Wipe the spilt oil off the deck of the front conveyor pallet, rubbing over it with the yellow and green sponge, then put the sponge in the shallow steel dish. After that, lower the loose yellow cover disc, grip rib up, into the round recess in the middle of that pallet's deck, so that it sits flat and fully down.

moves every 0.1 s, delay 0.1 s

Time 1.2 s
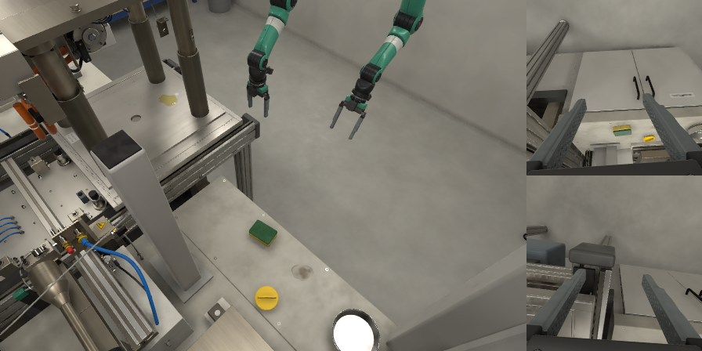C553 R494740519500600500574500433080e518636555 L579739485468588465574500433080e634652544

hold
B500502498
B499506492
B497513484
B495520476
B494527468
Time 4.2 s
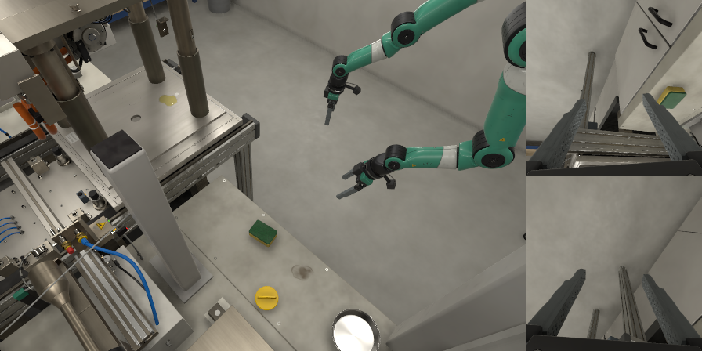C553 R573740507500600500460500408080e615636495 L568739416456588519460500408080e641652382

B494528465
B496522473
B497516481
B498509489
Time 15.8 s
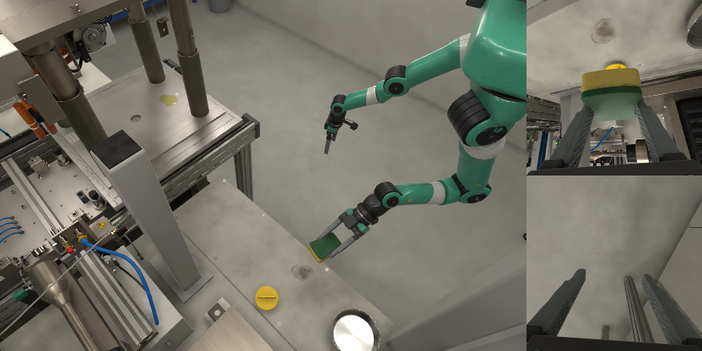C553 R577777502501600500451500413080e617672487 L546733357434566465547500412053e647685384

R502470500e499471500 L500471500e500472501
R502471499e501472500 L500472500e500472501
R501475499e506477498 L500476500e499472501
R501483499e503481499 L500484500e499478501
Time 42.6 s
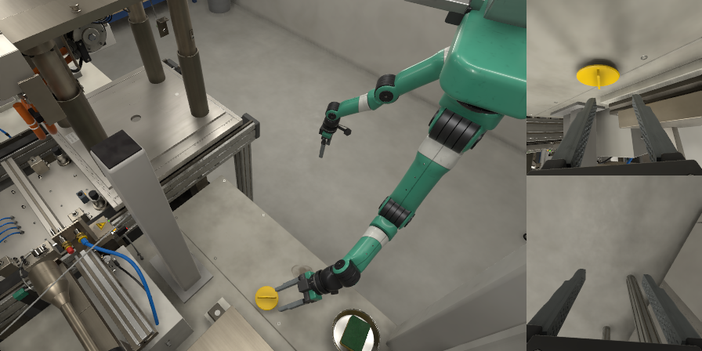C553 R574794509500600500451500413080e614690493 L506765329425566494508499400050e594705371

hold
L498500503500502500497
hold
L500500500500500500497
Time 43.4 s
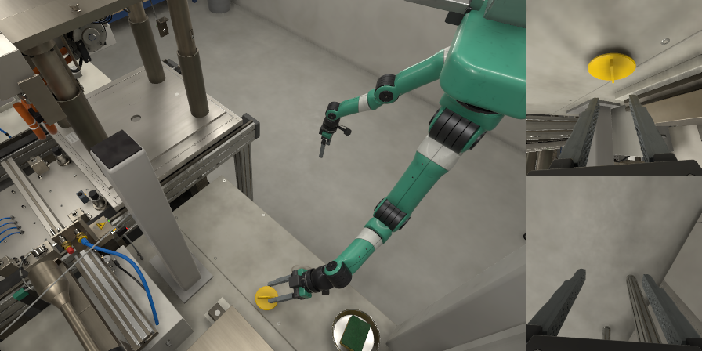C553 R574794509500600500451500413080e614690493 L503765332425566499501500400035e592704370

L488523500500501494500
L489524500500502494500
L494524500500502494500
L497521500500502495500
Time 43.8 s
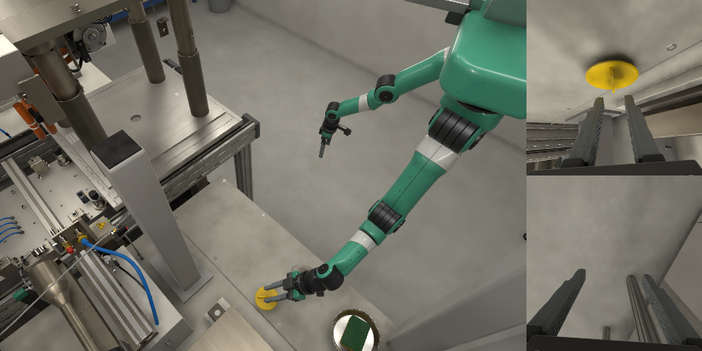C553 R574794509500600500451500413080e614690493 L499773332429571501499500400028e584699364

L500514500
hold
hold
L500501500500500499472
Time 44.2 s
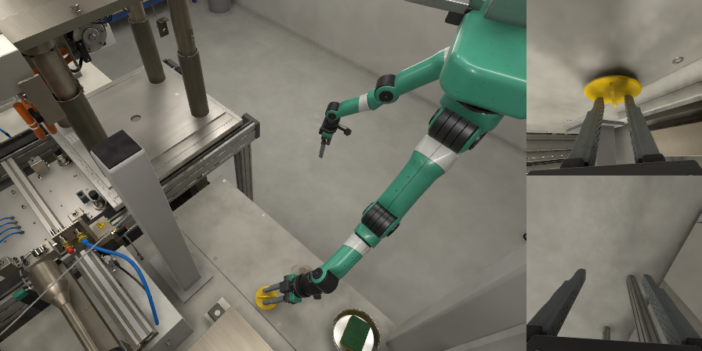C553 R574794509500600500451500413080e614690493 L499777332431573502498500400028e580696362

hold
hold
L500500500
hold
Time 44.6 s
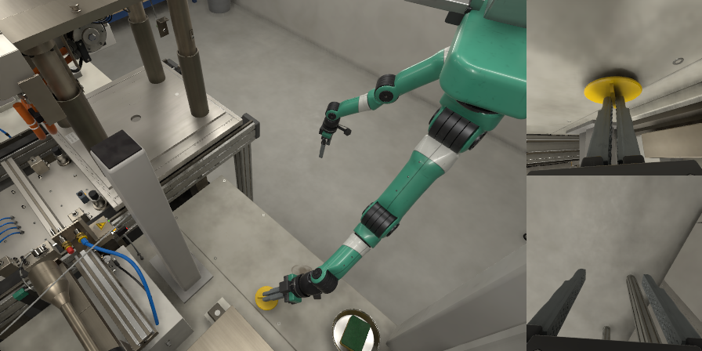C553 R574794509500600500451500413080e614690493 L499777332432573502498500400003e580696361

hold
L500485499500498504500
L503472498500495507500
L518465495499490507500
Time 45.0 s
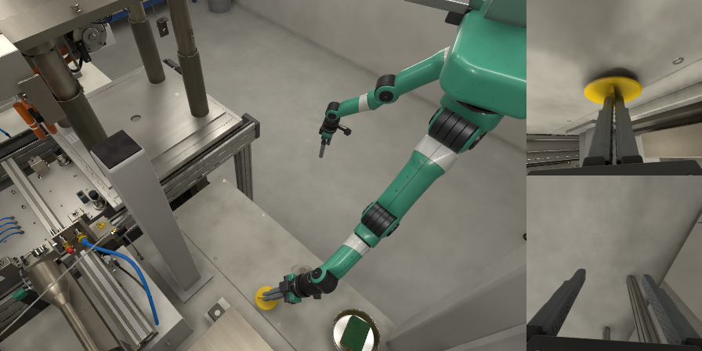C553 R574794508500600500451500413080e614690493 L499775332431572501499500400003e584699364

L535469492500486505500
L551477488500482503500
L561485486500479501500
L566490486500478500500
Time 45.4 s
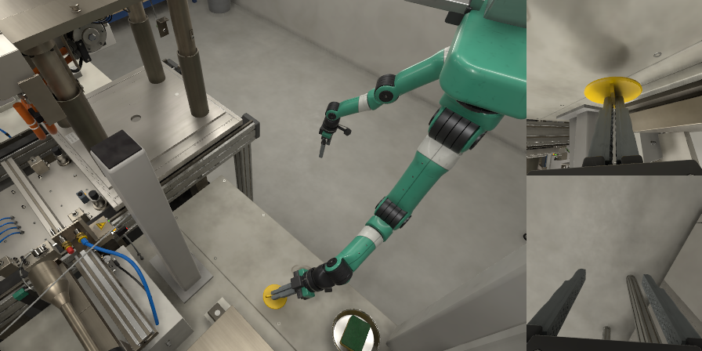C553 R574794509500600500451500413080e614690493 L510765329428568489515500401003e601707377

L569492488500477499500
L569492492501477499500
L569493496501477498500
L569494501501477498500
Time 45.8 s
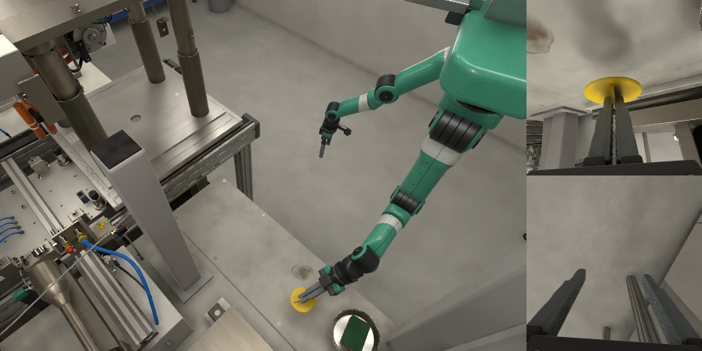C553 R574794509500600500451500413080e614690493 L533762325434569471540501408003e615709391

L570495504501477498500
L570496508501477498500
L569496510501477497500
L561496510501479497500
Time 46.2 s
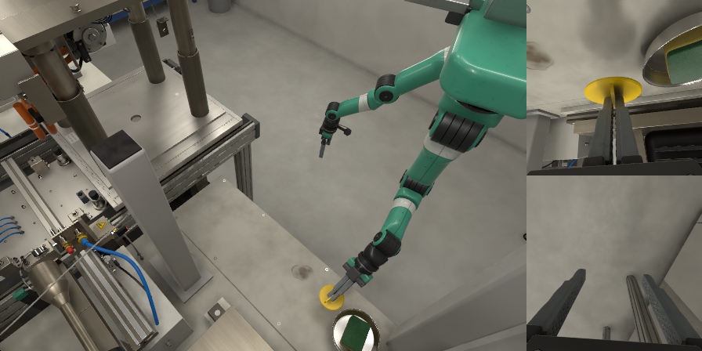C553 R574794509500600500451500413080e614690493 L557760327445571457562501422003e624706407

L549497509501483498500
L531499506501489499500
hold
hold
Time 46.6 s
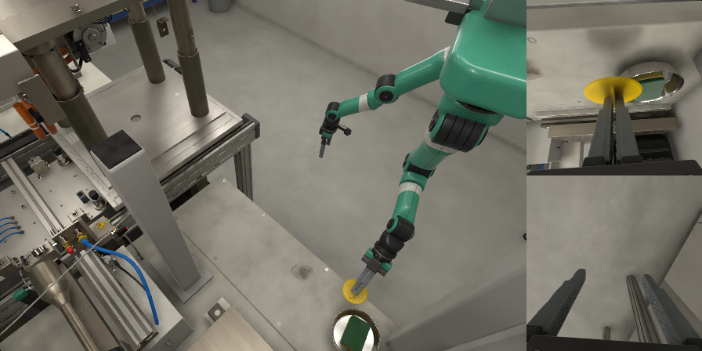C553 R574794509500600500451500413080e614690493 L572759330455573449576500435003e626702416

hold
hold
L500499500
R500496500e502498499 L500496500e500496500
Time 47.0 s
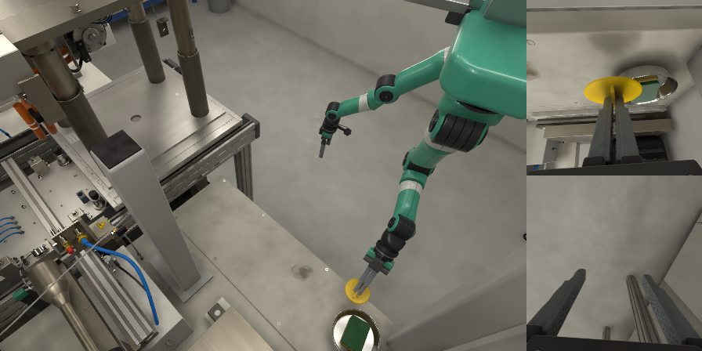C553 R574794509500600500451500413080e614690493 L573759330456573448576500435003e626702416

R500490500e502492499 L500489500e500490500
R500481500e504485499 L500481500e500482500
R500473500e499475500 L500474500e500476500
R501467500e494467502 L500467500e500472501
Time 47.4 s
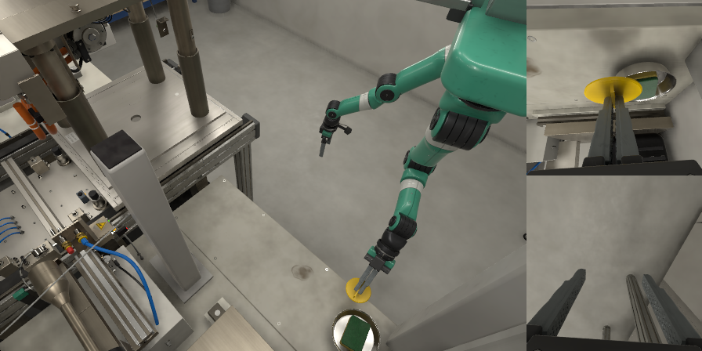C553 R574790509500600500451500413080e615686493 L573755330456573448576500435003e626698416

R501466500e493465503 L500467500e500471501
R501467500e495466502 L500468500e500471501
R501470499e499471500 L500472500e500472500
R502470499e500472500 L500472500e500472500
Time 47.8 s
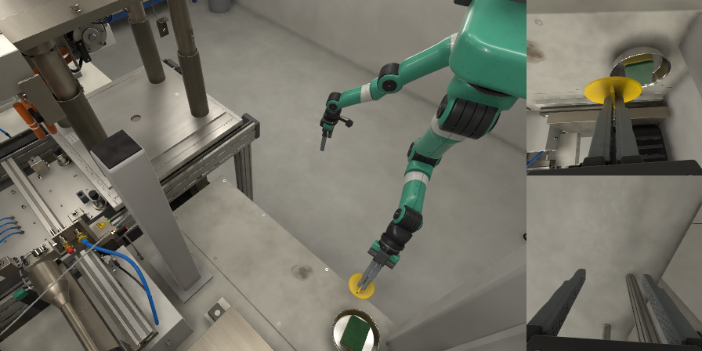C553 R574779509501600500451500413080e614674493 L573744330456573448576500435003e626687416

R502469499e499470500 L500471500e500471500
R501470499e499471500 L500471500e500471500
R501469499e499470500 L500470500e500471500
R502471499e501473499 L500472500e500472500
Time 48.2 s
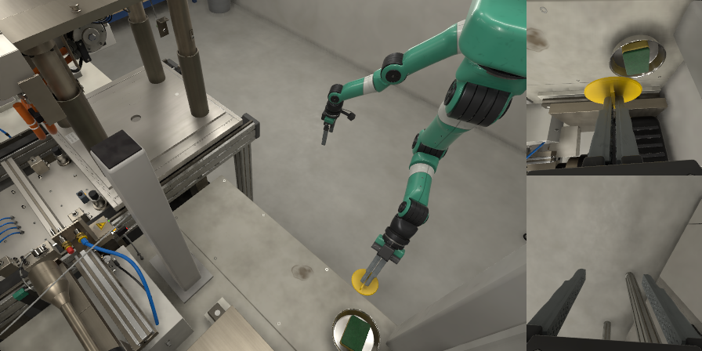C553 R574770509501600500451500413080e614664493 L573734330456573448576500435003e626677416

R502476500e505476498 L500477500e500472499
R501484500e504483499 L500485500e500480499
R501492500e502491499
hold
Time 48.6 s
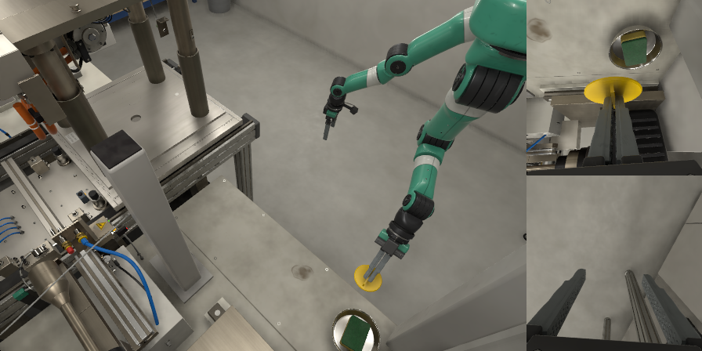C553 R574762508500600500451500413080e615658493 L573727330456573448576500435003e626670416

hold
hold
B501499500
B505497498
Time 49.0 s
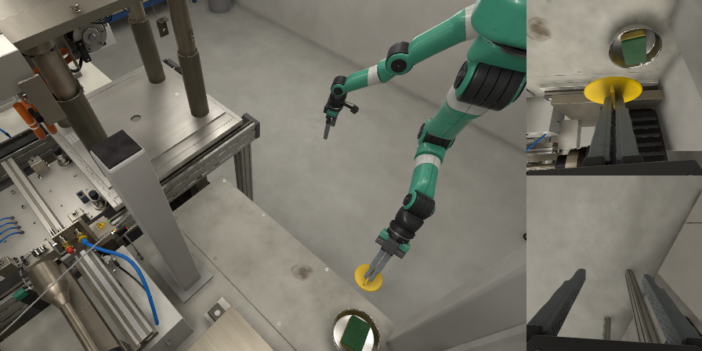C553 R574762509500600500451500413080e615658493 L573727330456573448576500435003e626670416

B510493495
B516488492
B522484490
B527480487
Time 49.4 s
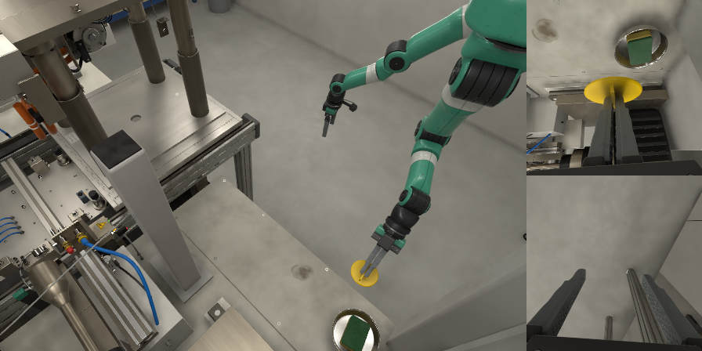C553 R573762515500600500449500414080e613658500 L569727336455573449575500434003e622670423

B532476484
B537472482
B541469480
B545466478
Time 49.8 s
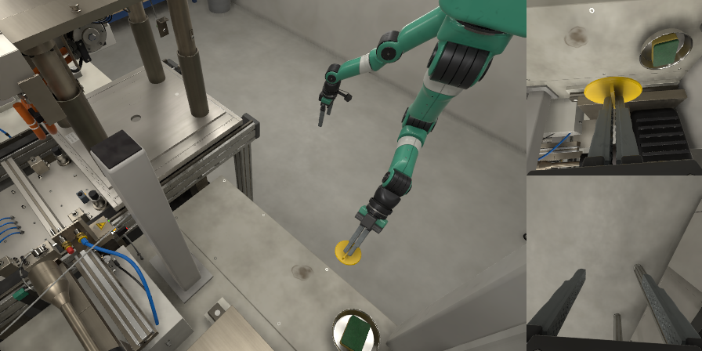C553 R570762533500600500445500416080e609658518 L558727355453573451572500431003e615670441

B549463476
B552460475
B555458474
B557456472
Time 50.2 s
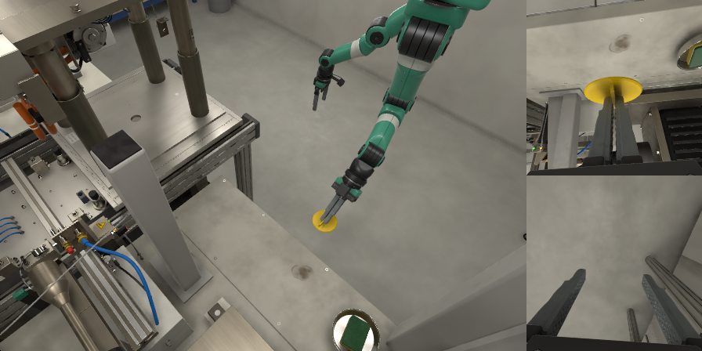C553 R567762562500600500440500420080e605658544 L543727385449573454567500426003e605670467

B559455471
B560454470
B561453470
B561453470
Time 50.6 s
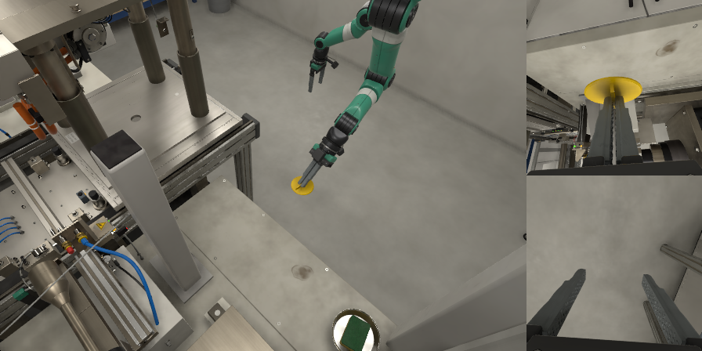C553 R567762595500600500433500426080e603658575 L527727421446573459561500420003e597670498

B561454471
B560455471
B558455472
B556457472
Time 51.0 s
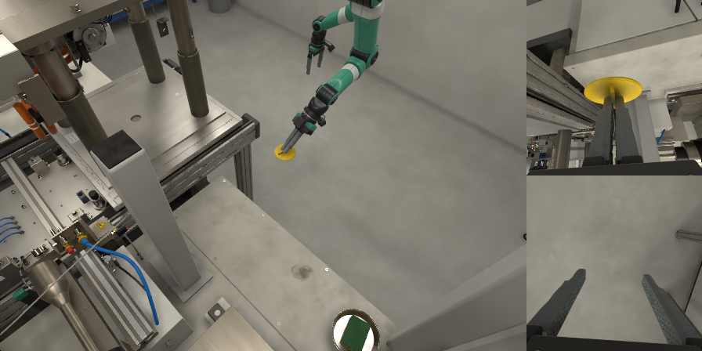C553 R569762630500600500427500431080e604658607 L515727460442573464554500416003e590670530

B554459474
B551461475
B547464477
B543467478
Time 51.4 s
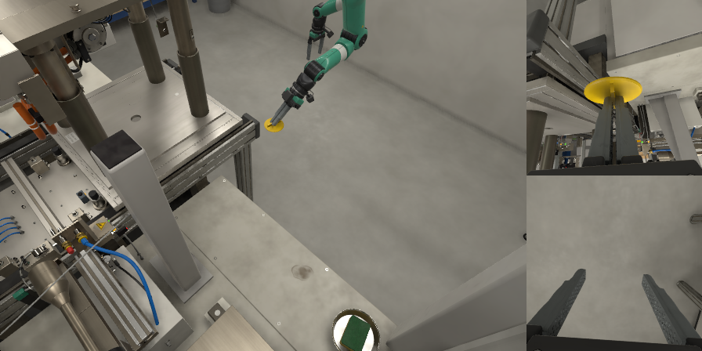C553 R574762660500600500422500437080e606658633 L507727494440573468547500412003e588670558

B539470481
B535474483
B530478486
B525482488
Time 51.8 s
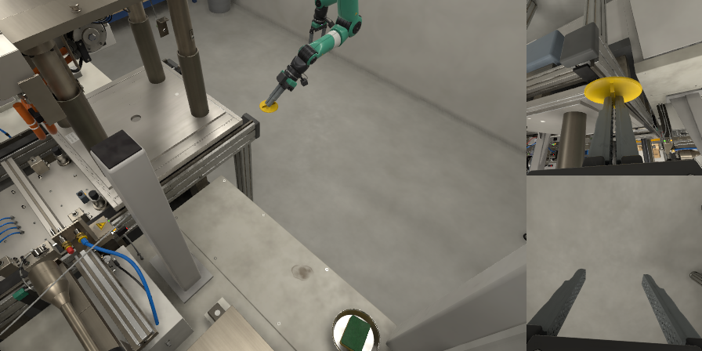C553 R578762681500600500419500441080e609658652 L503727519438573471542500409003e587670577

B520485491
B514489493
B508494496
B504499498
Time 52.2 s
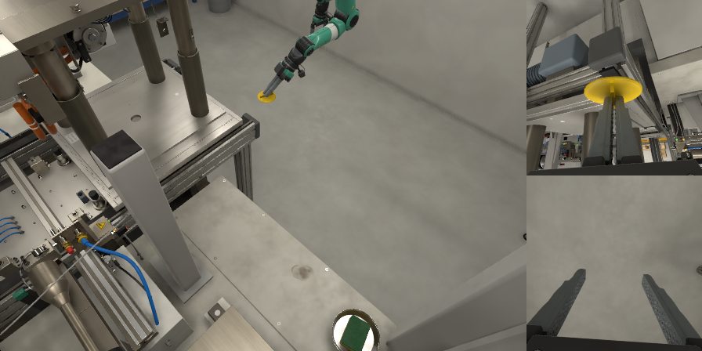C553 R581762691500600500418500443080e611658659 L502727531437573473540500408003e587670586

B506505500
B512511500
B521517500
B529522500
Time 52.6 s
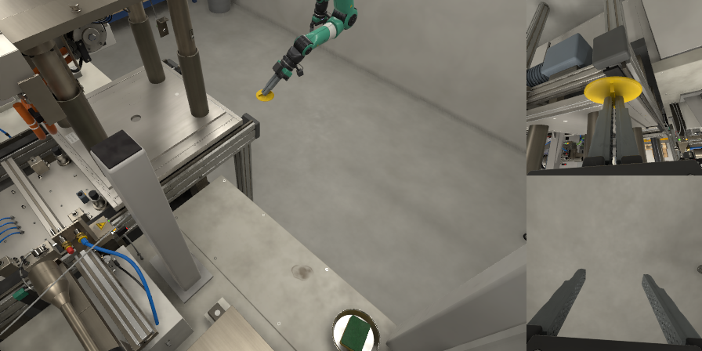C553 R577762692500600500418500443080e605658661 L498727533437573473540500408003e581670587

B536527500
B542533500
B547537500
B551540501
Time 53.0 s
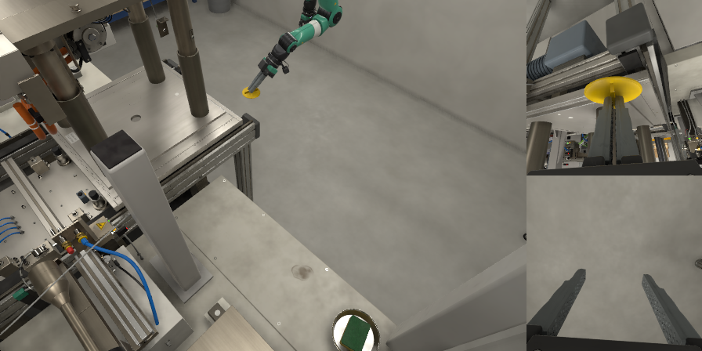C553 R559762698500600500418500443080e585658667 L479727538437573473540500408003e561670594

B554542501
B557545500
B558546500
B557545500
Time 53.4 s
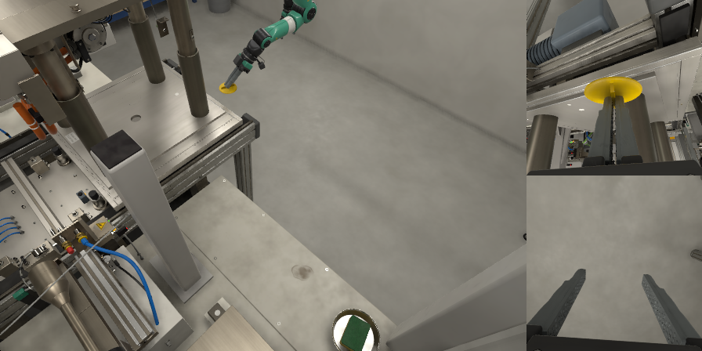C553 R531762707500600500418500443080e557658676 L452727547437573473540500408003e533670602

B555543500
B553542500
B550539500
B545536500
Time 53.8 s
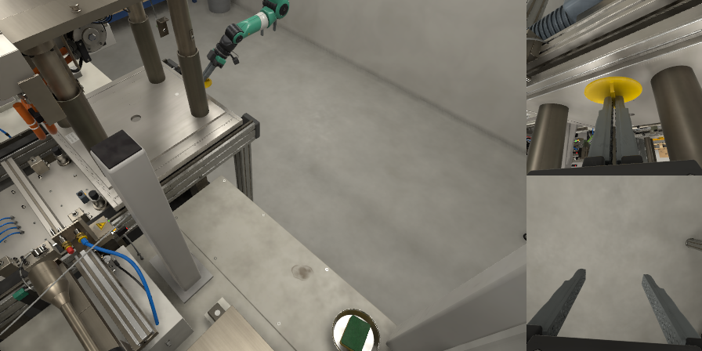C553 R503762715500600500418500443080e530658684 L424727555437573473540500408003e506670611

B540531500
B533526500
B527521500
B519515500
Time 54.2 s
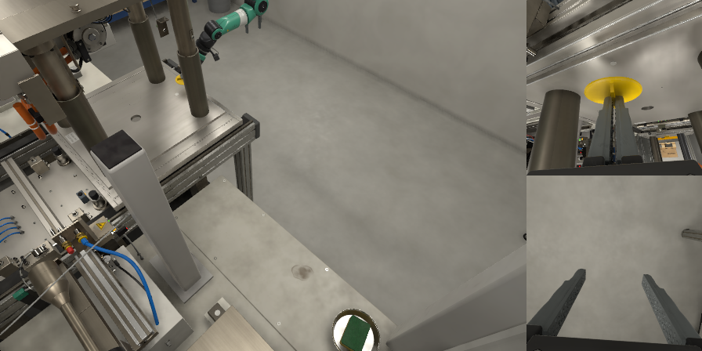C553 R484762721500600500418500443080e513658690 L405727561437573473540500408003e489670616

B511509500
hold
hold
hold
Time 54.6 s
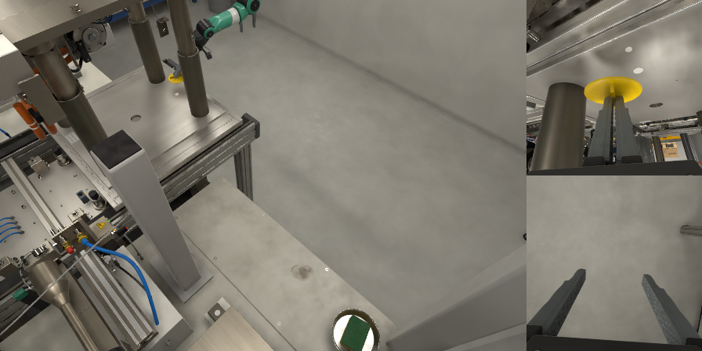C553 R479762722500600500418500443080e509658691 L400727563437573473540500408003e485670617

hold
hold
L492500490500498500500
L483500478500495500500
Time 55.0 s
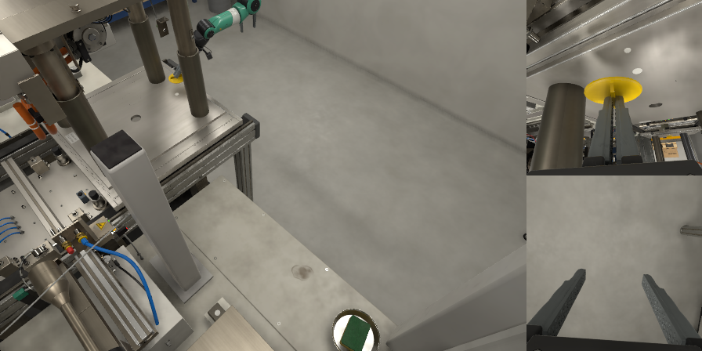C553 R480762722500600500418500443080e509658691 L400727563437573473540500408003e485670617

L472499464500492500500
L466499456500490500500
L463499451500490500500
L462499450500489500500
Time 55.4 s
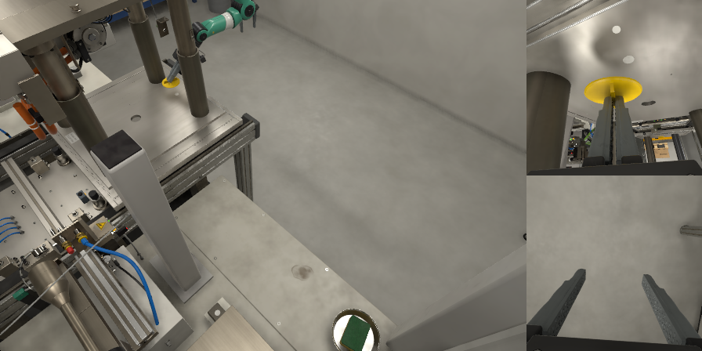C553 R479762723500600500418500443080e509658691 L391727551440573467548501412003e473675607

L462499449500489500500
L462499450500489500500
L462499450500489499500
L462499450499489499500
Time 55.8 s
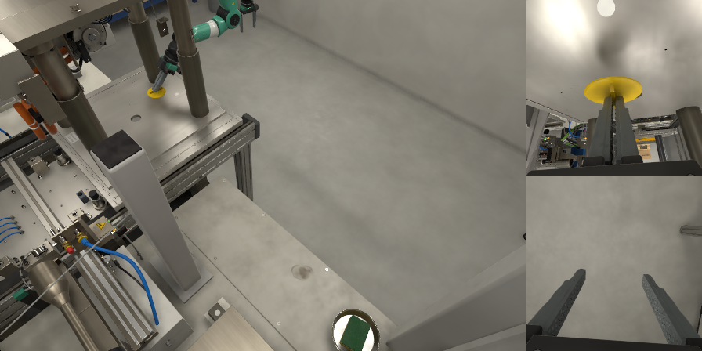C553 R479762723500600500418500443080e509658691 L378727534444573460559501419003e457676594

L462499450499489500500
L463499452500489500500
L468498458500490500500
L475498467500492500500
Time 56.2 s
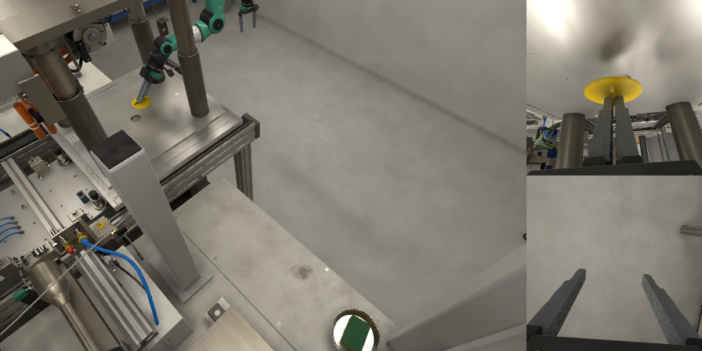C553 R479762723500600500418500443080e509658691 L365727517450573453569500427003e441672582

L485499481
L493500491
hold
hold
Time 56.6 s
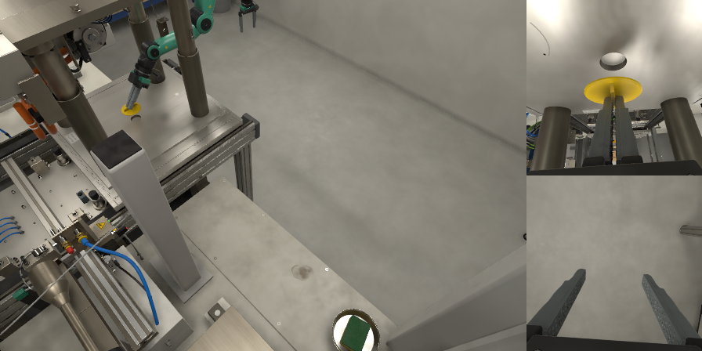C553 R479762723500600500418500443080e509658691 L360727510453573451572500431003e436669577

hold
L502510500
L504519500
L504524500
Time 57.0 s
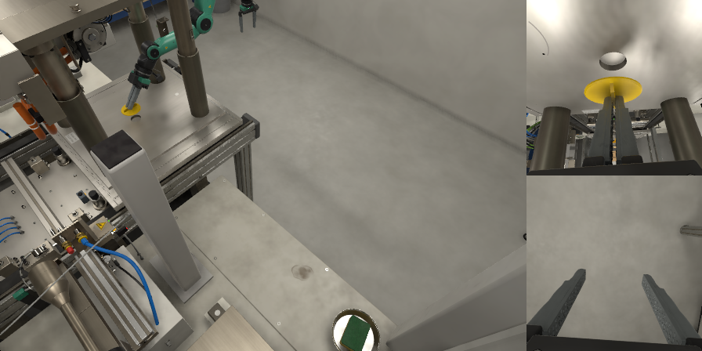C553 R479762723500600500418500443080e509658691 L360728510453573451572500431003e436669577

L503521501
L501516501
L500513501
L500511500
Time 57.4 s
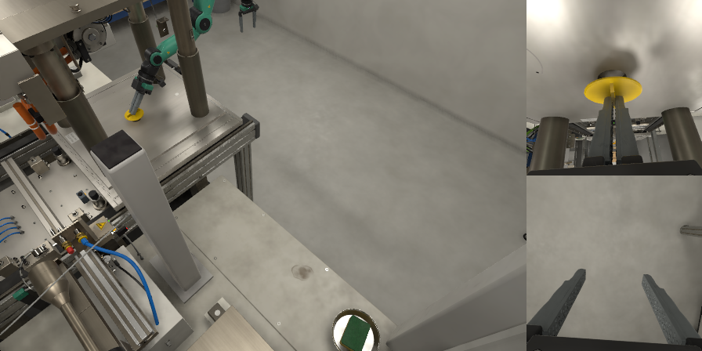C553 R479762723500600500418500443080e509658691 L361735510453573451573500431003e435668576

L500510500
L500510500
L500510500
hold
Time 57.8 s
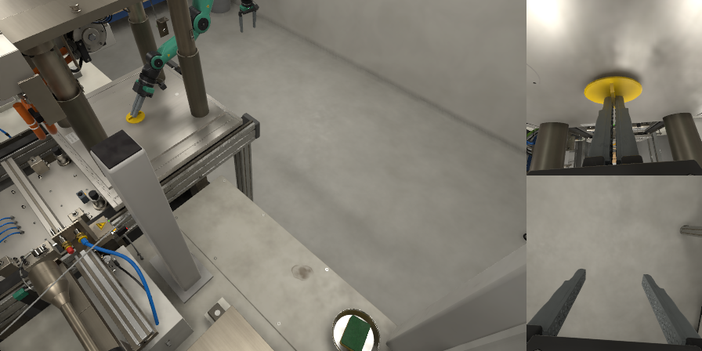C553 R479762723500600500418500443080e509658691 L361739510453573451572500431003e433667575

hold
L500502501
hold
hold
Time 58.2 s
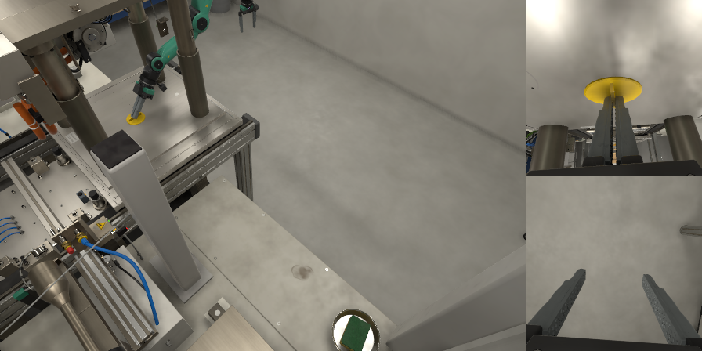C553 R479762722500600500418500443080e509658691 L361740510453573451572500431003e433667575

hold
L501502501500500500521
hold
hold
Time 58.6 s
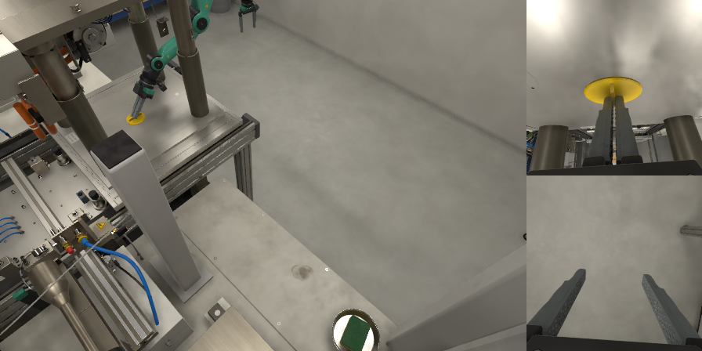C553 R479762722500600500418500443080e509658691 L361740510453573451572500431004e433667575

hold
hold
hold
L503496502500500500516
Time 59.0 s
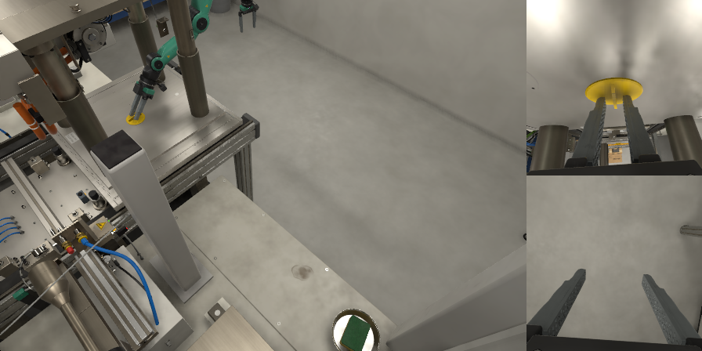C553 R479762722500600500418500443080e509658691 L361740510453573451572500431023e433667575

L506485505
L512474512499500501540
L520467522496500503540
L529467531494500505500
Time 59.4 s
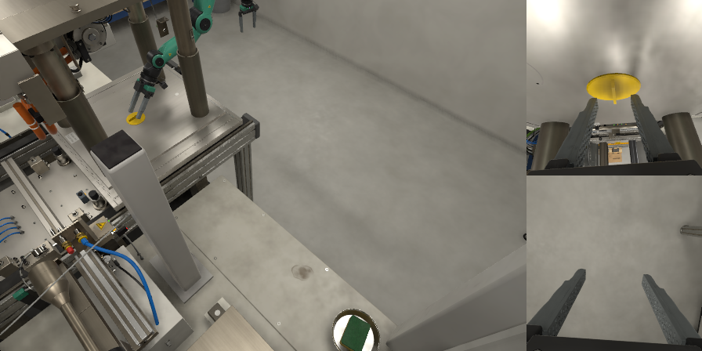C553 R479762722500600500418500443080e509658691 L363734512452572450572500431060e440671581

L534468536493500507500
L533471533493500507500
L528476528494500506500
L519483519496500504500
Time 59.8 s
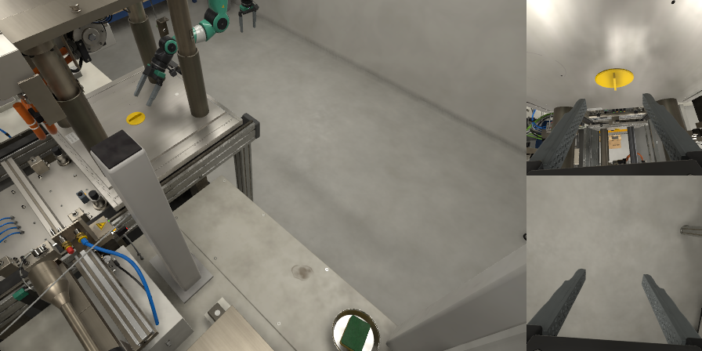C553 R480762723500600500418500443080e509658691 L374724524448565445572500431079e457676594

L510490511
hold
L501499501
hold
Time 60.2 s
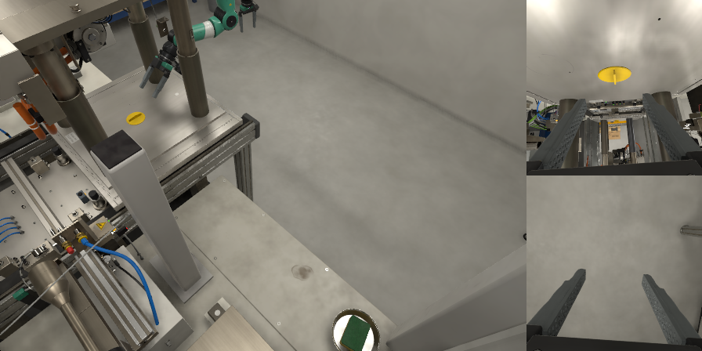C553 R479762723500600500418500443080e509658691 L378721528446562444572500431079e461676597

hold
hold
hold
hold
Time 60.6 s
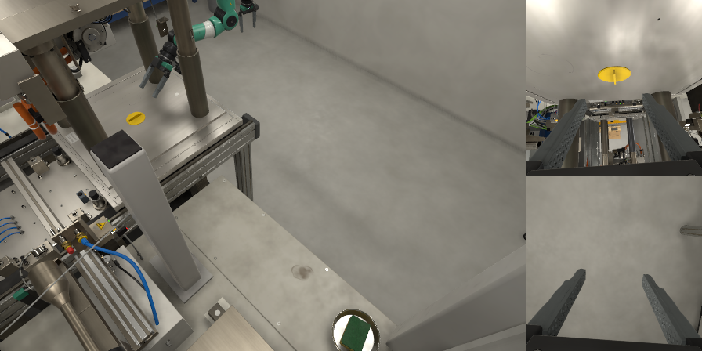C553 R479762723500600500418500443080e509658691 L378721528446562444572500431079e461676597

hold
hold
hold
hold
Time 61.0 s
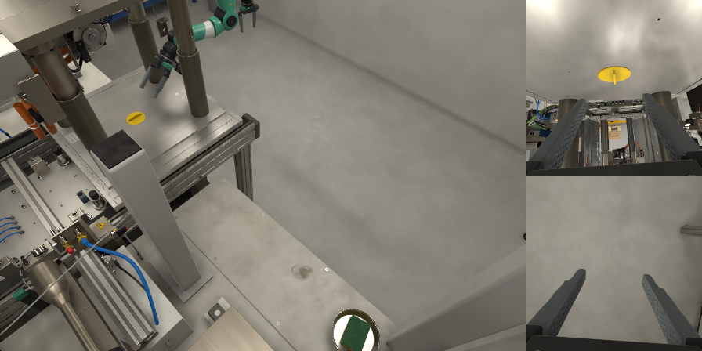C553 R479762723500600500418500443080e509658691 L378721528446562444572500431079e461676597

hold
hold
hold
hold
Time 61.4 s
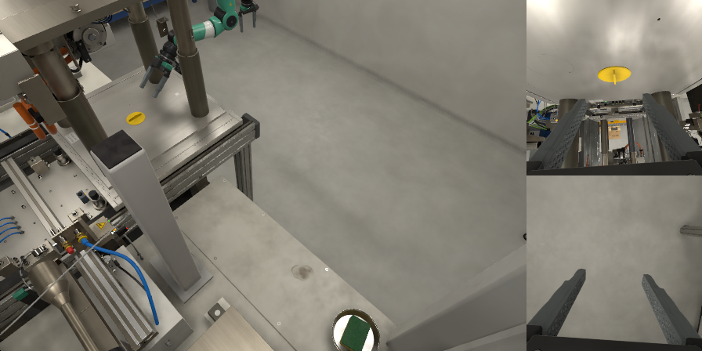C553 R479762723500600500418500443080e509658691 L378721528446562444572500431079e461676597

hold
hold
hold
hold
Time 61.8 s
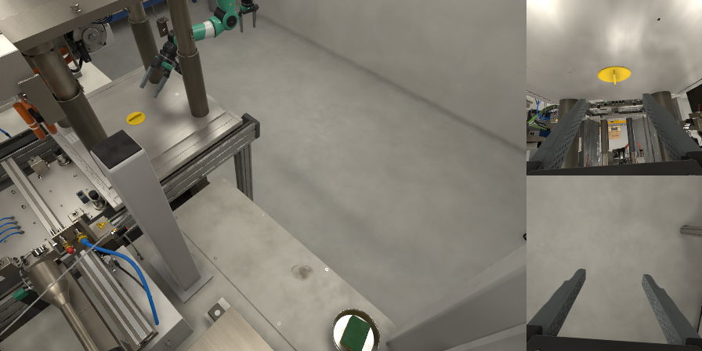C553 R479762723500600500418500443080e509658691 L378721528446562444572500431079e461676597

done
